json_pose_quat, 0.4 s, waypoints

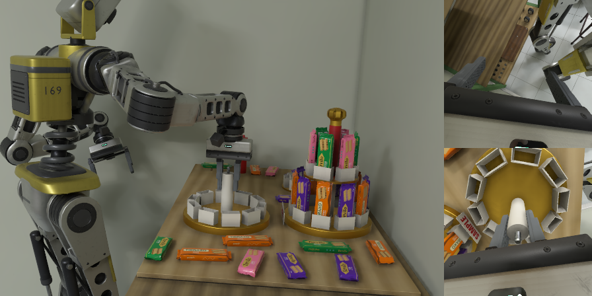R 242 -429 953, 0 0 -100, -64 77 0, 29. L 211 113 859, -5 -62 -78, -82 47 -32, 110. Base. Camera -538 -1291 1292, 64 74 -20, 76 -65 4
{"right": {"position": [0.242, -0.429, 0.953], "rotation": [0.000, -0.340, 0.941, 0.002], "gripper": 0.029}, "left": {"position": [0.211, 0.113, 0.859], "rotation": [0.174, 0.432, -0.839, 0.282], "gripper": 0.110}, "base": [0.000, 0.000, 0.000]}

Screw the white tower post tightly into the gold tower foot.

{"right": {"rotation": [0.001, -0.319, 0.948, 0.002], "gripper": 0.025}}
